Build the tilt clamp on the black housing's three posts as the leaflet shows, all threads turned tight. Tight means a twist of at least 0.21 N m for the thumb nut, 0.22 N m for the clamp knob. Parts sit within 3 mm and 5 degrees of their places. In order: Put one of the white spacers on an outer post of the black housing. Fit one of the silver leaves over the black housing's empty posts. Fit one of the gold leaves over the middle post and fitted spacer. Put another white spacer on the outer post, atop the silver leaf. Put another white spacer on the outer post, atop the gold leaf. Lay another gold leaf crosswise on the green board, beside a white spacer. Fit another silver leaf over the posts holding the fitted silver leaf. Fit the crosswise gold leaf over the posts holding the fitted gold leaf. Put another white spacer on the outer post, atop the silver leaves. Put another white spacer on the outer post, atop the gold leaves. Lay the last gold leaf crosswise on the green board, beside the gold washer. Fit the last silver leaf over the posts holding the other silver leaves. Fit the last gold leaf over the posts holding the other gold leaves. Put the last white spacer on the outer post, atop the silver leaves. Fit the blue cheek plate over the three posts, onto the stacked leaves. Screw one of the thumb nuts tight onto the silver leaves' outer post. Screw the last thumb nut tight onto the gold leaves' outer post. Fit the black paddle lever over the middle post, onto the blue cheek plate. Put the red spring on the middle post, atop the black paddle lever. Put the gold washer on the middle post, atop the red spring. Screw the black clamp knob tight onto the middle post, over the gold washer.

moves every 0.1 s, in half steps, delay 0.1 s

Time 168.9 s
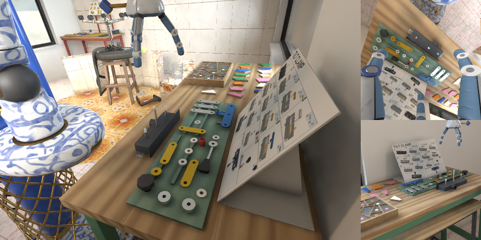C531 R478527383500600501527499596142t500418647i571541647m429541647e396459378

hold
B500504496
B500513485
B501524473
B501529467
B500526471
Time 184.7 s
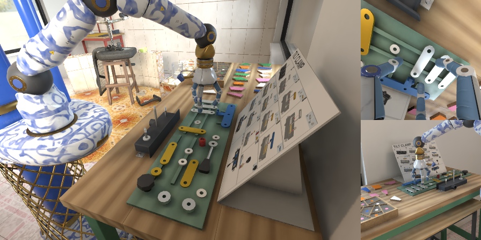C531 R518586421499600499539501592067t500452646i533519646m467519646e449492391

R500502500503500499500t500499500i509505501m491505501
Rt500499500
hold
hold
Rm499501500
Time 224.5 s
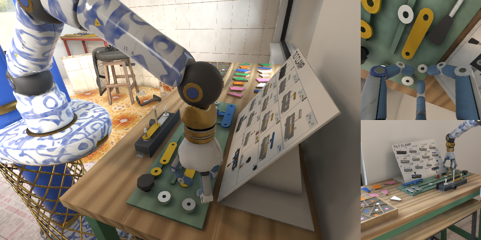C531 R505592324500600500593500463029t500477633i520511633m481511632e438492354

R503528499
R500516500
hold
hold
hold
hold
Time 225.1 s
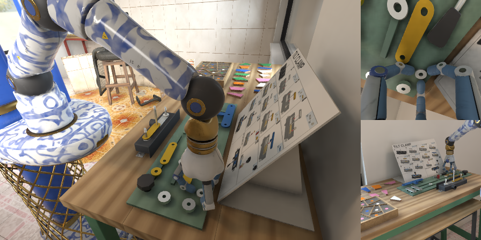C531 R506597324500600500593500463029t500477633i519511633m481511632e440496353

R500500500
R500502500
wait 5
R500500500
R500498500t500503500i498499500m502498500
Rt500505500i496498500m504497500
hold
Rt500504500i496497500m504498500
Rt500504500i496497500m504498500
Rt500504500i496497500m504498500
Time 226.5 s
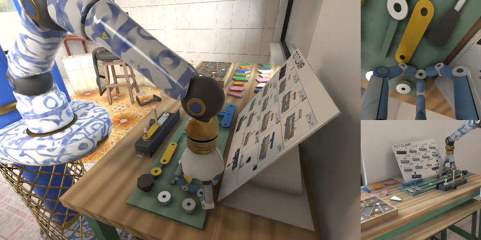C531 R506597324500600500593500463020t500482633i516509633m484509632e440496353

Rt500500499i498499499m502499499
Rt500502497i496498496m504498496
Ri495498496m505497496
hold
hold
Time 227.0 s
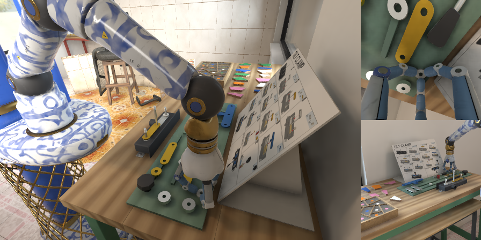C531 R506597324500600500593500463017t500483632i514508632m486508632e440496353

R499484502
R495470507
R476464532
R453466557
R436468581
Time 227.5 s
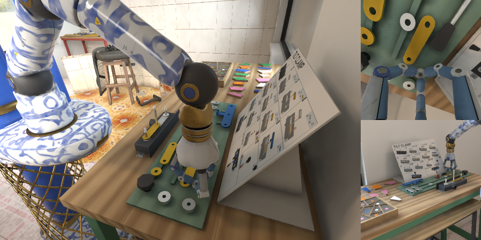C531 R503591328500600500593500463017t500483632i514508632m486508632e438491355

R426470592t500504498i496497497m505497497
R422472597i495496497
R422472597t500505497i494496496m506496496
R421474599
R422474597
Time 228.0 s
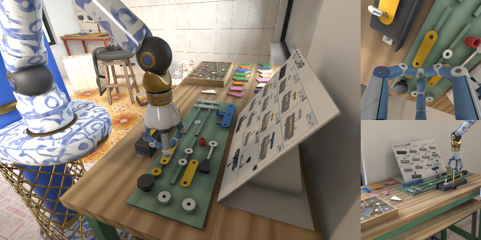C531 R482584353501600499593499463017t500483632i514508632m486508632e423471369

R434478582
R445482567
R468488541
R484494520
R495498507t500504498i496496497m505496497
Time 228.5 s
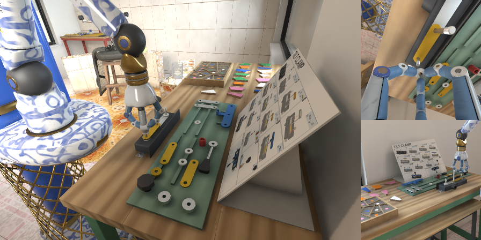C531 R468579371501600500593499463017t500483632i514508632m486508632e408462381

Rt500503498i497497498m504497498
hold
hold
Rm503497497
hold
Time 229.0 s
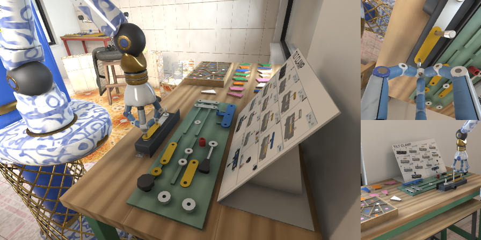C531 R468579371500600500593500463017t500482633i514508632m486508632e408462381

hold
R497500508
R493500514
R493502512
R497506509
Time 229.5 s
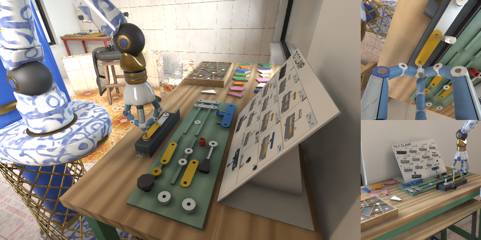C531 R467579373500600500593500463017t500482633i514508632m486508632e407461382

R498514506
R499526502
R500540500
R500544500
R500532500
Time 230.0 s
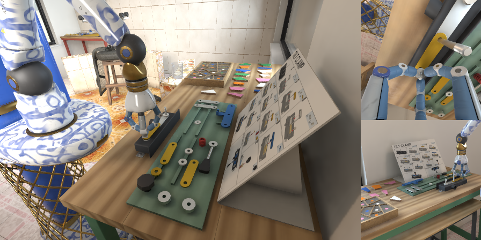C531 R467587374500600500593500463017t500482633i514508632m486508632e413464380

R500514500
R500504500
hold
Rt500505497i496497497m504496497
Ri495496497m505495497
Rt500504498i496497498m504496498
Rt500501499i499499499m501499499
Rt500499500i501500500m499500500
Rt500498500i501501500m499501500
Rt500497500i502501500m498501500
Rt500497500i503502500m497502500
